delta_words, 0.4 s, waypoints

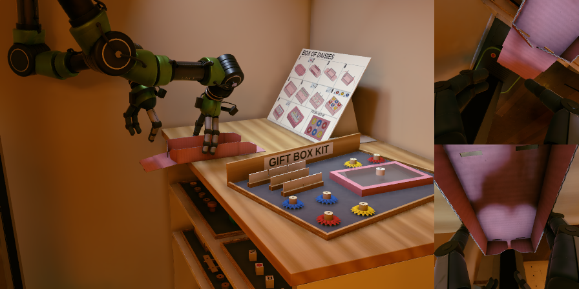R -57 378 1314, -26 96 -10, 34 0 -94, 120, tips 0 -70 146, 12 67 148, -12 67 148. L -224 339 1276, -8 99 8, 70 11 -71, 58, tips 0 38 138, 12 -37 138, -12 -37 139. Base. Camera 413, -1 28 96, 100 3 0

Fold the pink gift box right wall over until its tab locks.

R right 7 up 3 away 1 cw 4 tipleft 1 close 15t500505502i500498501m500493502 L right 12 up 1 away 5 tipnear 2 ccw 8 tipright 6 open 1t500501500i500499500m500499500 B500500500
